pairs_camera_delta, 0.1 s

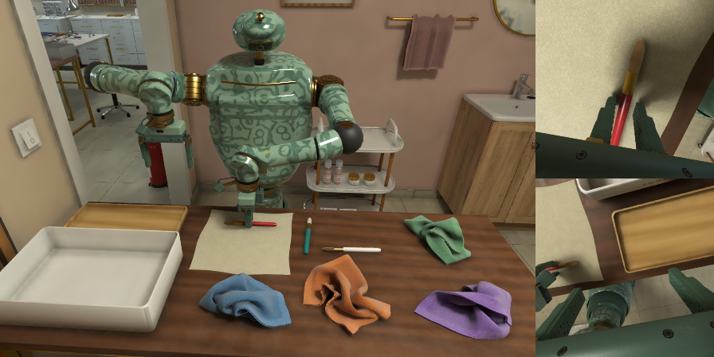R -279 -44 986, 1 85 52, -100 -2 5, 110. L -58 130 1082, 0 86 52, 6 -52 85, 24. Base. Camera 686, 0 -86 -51

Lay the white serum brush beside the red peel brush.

R: position x=+0 y=+0 z=+0 | L: position x=+0 y=-20 z=-12
